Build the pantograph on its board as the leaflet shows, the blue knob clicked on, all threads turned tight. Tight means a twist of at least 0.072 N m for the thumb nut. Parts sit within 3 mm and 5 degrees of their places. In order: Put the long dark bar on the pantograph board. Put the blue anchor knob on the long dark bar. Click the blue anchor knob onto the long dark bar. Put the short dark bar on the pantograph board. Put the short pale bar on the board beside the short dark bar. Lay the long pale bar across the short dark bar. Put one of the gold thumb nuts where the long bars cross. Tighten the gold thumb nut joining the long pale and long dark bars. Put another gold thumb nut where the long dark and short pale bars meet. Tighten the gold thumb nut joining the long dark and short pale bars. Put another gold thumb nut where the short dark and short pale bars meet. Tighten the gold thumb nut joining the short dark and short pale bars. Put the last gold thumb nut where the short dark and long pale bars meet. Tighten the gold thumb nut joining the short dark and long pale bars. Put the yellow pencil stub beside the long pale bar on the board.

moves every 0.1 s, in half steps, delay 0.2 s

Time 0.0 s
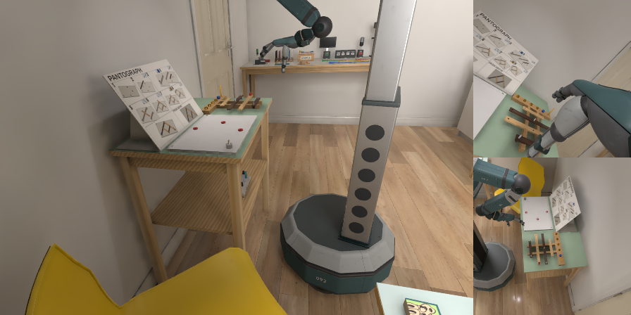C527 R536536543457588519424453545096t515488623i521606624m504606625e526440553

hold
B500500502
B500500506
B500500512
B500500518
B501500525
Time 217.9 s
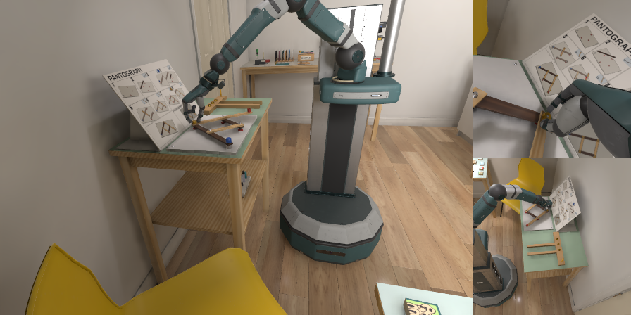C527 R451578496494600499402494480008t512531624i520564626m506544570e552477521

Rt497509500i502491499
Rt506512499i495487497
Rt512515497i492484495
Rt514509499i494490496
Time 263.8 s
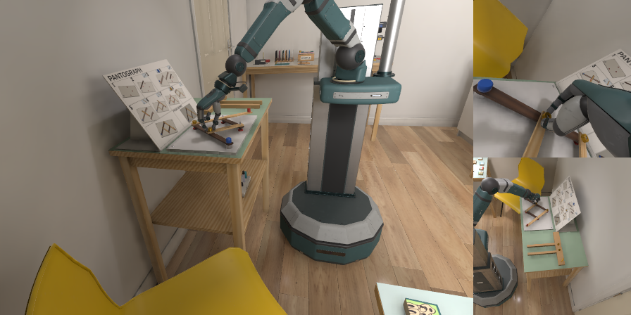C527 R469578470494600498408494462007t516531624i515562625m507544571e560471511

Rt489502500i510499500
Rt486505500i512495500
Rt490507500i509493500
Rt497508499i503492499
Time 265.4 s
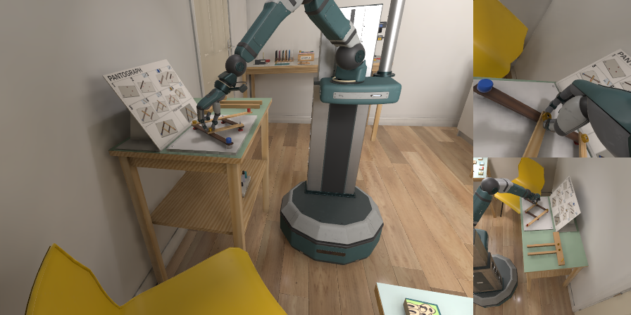C527 R469578470494600498408494462004t512533624i518560625m506544571e560471511

Rt503496500i499504500
Rt501496500i499505500
Rt497497500i503503500
Rt490500500i508500500
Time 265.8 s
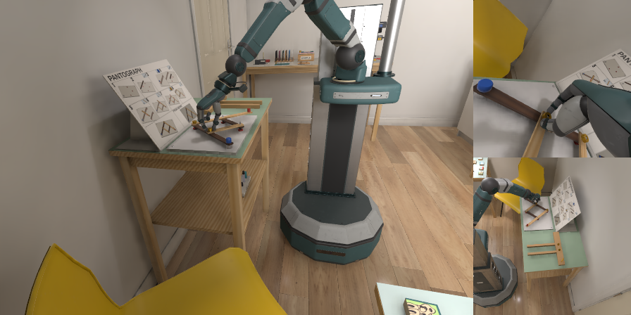C527 R469578470494600498408494462008t517530624i515562625m507544571e560471511

Rt486504500i512496500
Rt487506500i511494500
Rt494507500i505493500
Rt502509499i499492498
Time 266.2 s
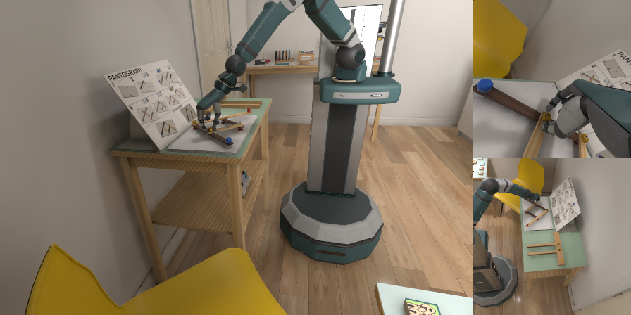C527 R469578470494600498408494462008t506530624i525562625m506544571e560471511

Rt508510499i495490498
Rt509507499i495493498
hold
Rt508505499
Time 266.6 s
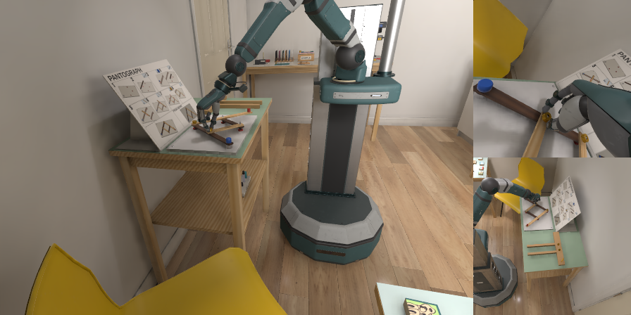C527 R469578470494600498408494462000t505537624i526555625m506544571e560471511

Ri496495497
Rt509506498i495495497
Rt510506498i495494497
Rt510507497i495493497
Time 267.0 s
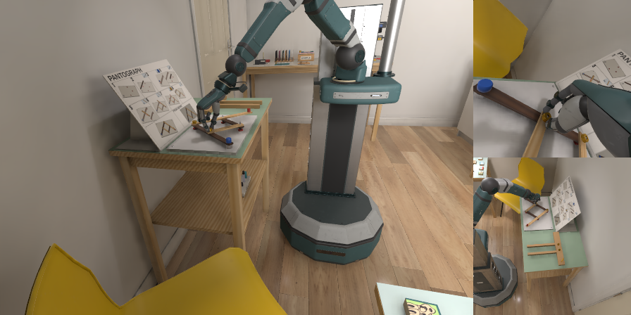C527 R469578470494600498408494462000t506536624i523557625m506544571e560471511

Rt510508497
Rt509509497
Rt505500500i498501500
Rt505498500i499503500
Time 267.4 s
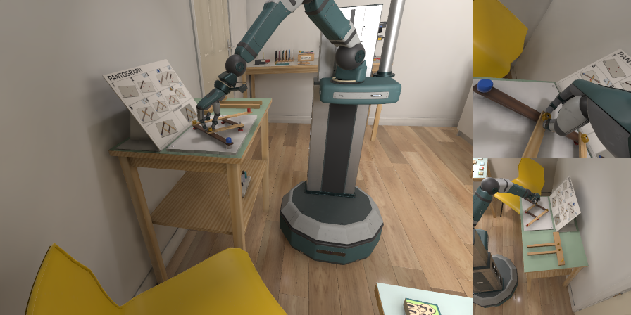C527 R469578470494600498408494462004t512532624i516560625m506544571e560471511

Rt504496500i499505500
Rt501497500i501503500
Rt493499500i506501500
Rt488502500i511498500
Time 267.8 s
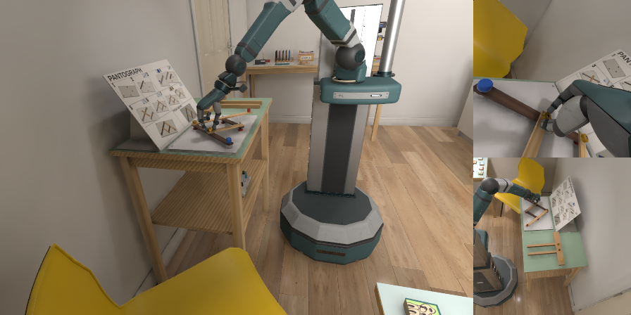C527 R469578470494600498408494462009t517530624i515563625m507544571e560471511

Rt486505500i512495500
Rt491507500i507494500
Rt499508500i501492499
Rt505510499i496490498
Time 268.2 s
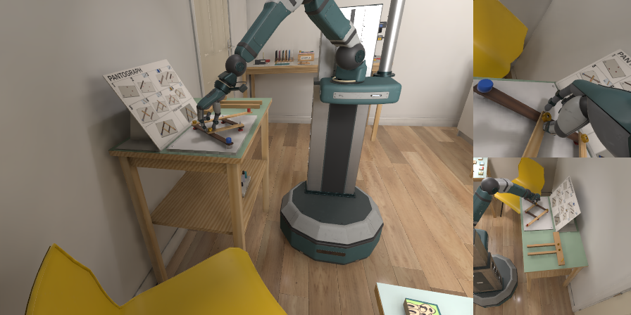C527 R469578470494600498408494462006t504532624i527561626m506544571e560471511

Rt508510498i495490497
Rt508506499i496494498
Rt508505499
Rt508504499i496495498
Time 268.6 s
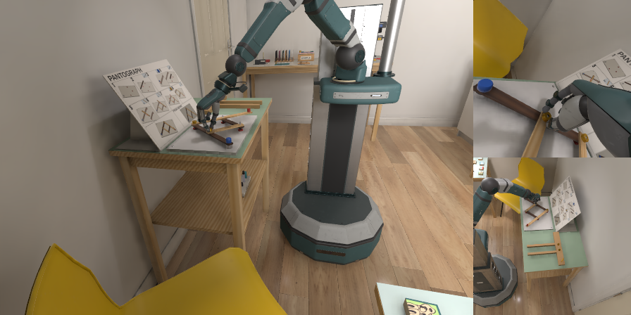C527 R469578470494600498408494462000t504538624i526555625m506544571e560471511

Rt509505498i496495497
Rt509506498i495494497
Rt509507497i495493497
Rt509508497i496493497
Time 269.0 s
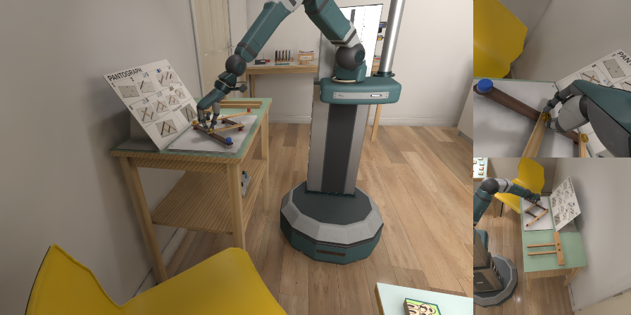C527 R469578470494600498408494462001t508535624i522558625m506544571e560471511

Rt508508497i497492497
Rt507509497
Rt503498500i498502500
Rt502495500i499505500
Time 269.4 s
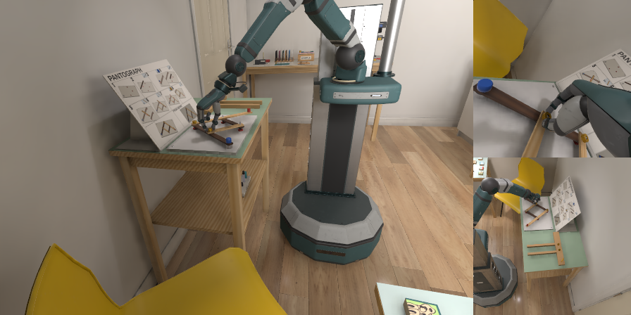C527 R469578470494600498408494462004t514533624i516560625m506544571e560471511

Rt501495500
Rt496497500i504503500
Rt490501500i509499500
Rt486505500i512496500
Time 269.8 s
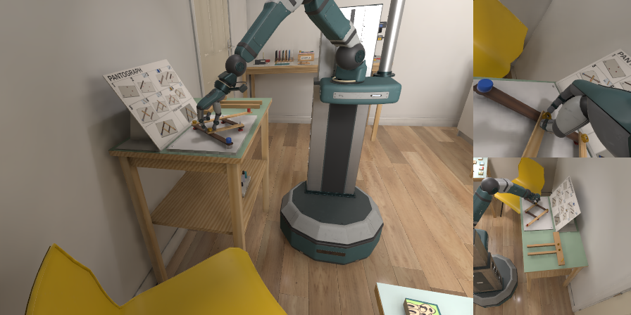C527 R469578470494600498408494462010t516529624i515564625m507544571e560471511

Rt489507500i510494500
Rt496508500i504493500
Rt503509499i498491498
Rt508510499i495490498
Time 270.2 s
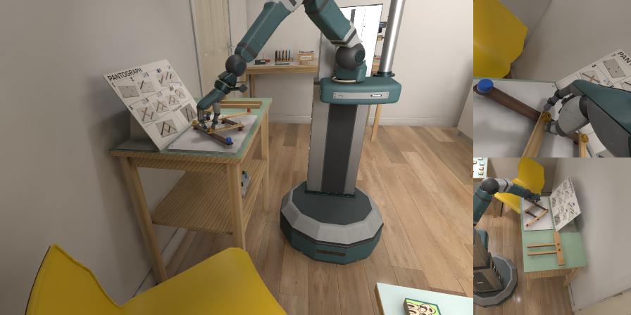C527 R469578470494600498408494462004t503533624i528560625m506544571e560471511

Rt508506499
Rt508505499i497495498
Ri496495498
Rt508505498i495495497
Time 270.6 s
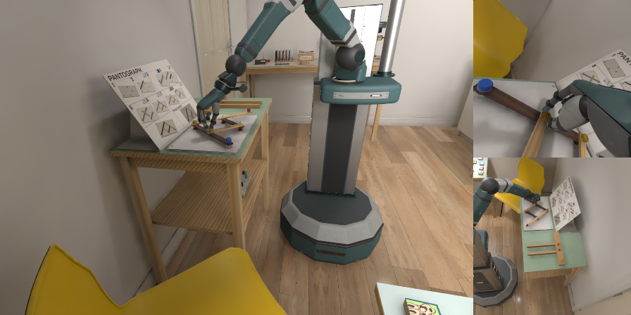C527 R469578470494600498408494462000t505538624i526555626m506544571e560471511

Rt509505498i495495497
Rt510506498i495494497
Rt510507497i496493497
Rt509508497i496492497
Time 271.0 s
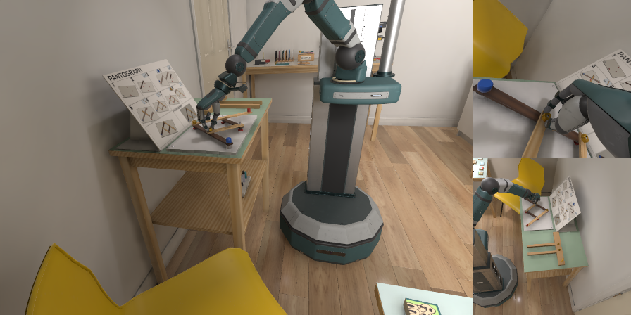C527 R469578470494600498408494462001t508535624i521558625m506544571e560471511

Rt508509497
Rt504500500i498501500
Rt503497500i500504500
Rt502496500i499505500
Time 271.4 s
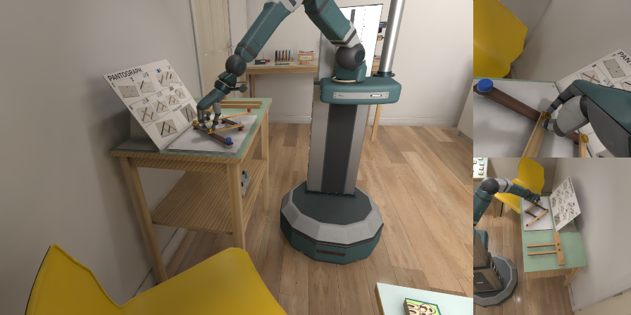C527 R469578470494600498408494462004t515532624i516560625m507544571e560471511

Rt498497500i502504500
Rt492499500i507501500
Rt487503500i511497500
Rt487506500i512494500
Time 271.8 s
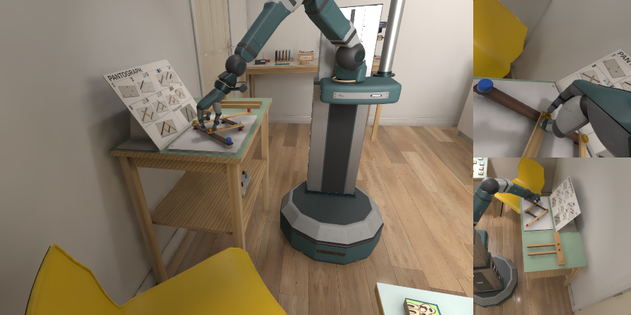C527 R469578470494600498408494462010t515529624i516564625m507544571e560471511

R500502500t493507500i507493500
Rt500509500i500492499
Rt506510499i495490498
Rt508509498i495491497
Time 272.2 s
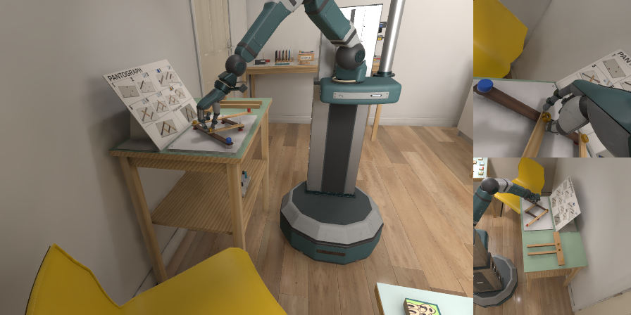C527 R469578470494600498408494462002t502534624i529559625m506544571e560471511

Rt508505499i496494498
Rt509504499
Rt510504499i496495498
Rt511505499i496495498
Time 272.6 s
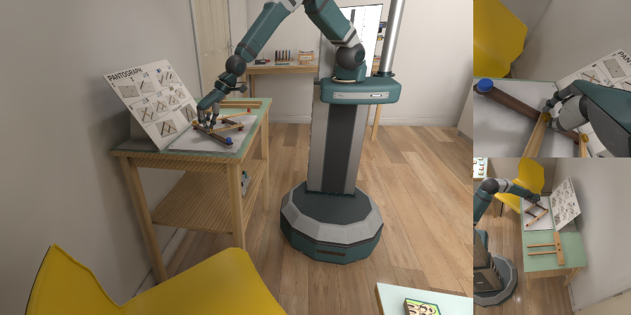C527 R469578470494600498408494462000t504538624i525555625m506544571e560471511

Rt512505498i495495497
Rt513505498i495495497
Rt514506498i495494497
hold
